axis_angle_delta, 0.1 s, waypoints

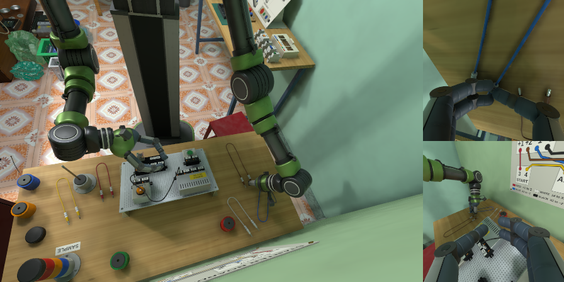R 480 61 245, 39 85 -34, 91 -42 0, 16, tips 0 -17 145, 12 16 146, -12 16 147. L 485 467 10, -33 21 -92, -4 -98 -21, 0, tips 0 8 129, 12 -8 131, -12 -6 130. Base. Camera 733 119 801, -49 16 -86, 9 99 13

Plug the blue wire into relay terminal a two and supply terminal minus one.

right gripper: 1.6; thumb: 0.0 0.0 0.0; index: 0.0 0.0 0.0; middle: 0.0 0.0 0.0
left position: 0.0 0.0 2.0; rotation: -0.16 -0.73 -0.66 0.8; gripper: 0.0; thumb: 0.0 -0.3 -0.2; index: 0.0 0.4 -0.3; middle: 0.0 0.1 -0.1
base: 0.0 0.0 0.0
